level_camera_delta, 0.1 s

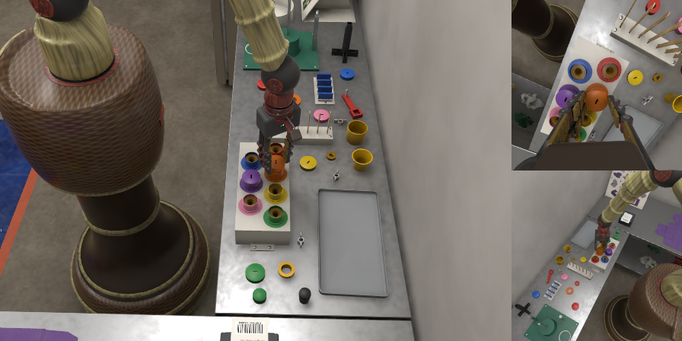R 48 971 811, 0 100 0, 89 0 45, 45. Camera 1093, 0 78 62, 100 0 0

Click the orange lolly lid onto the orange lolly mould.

R500504501500500500492
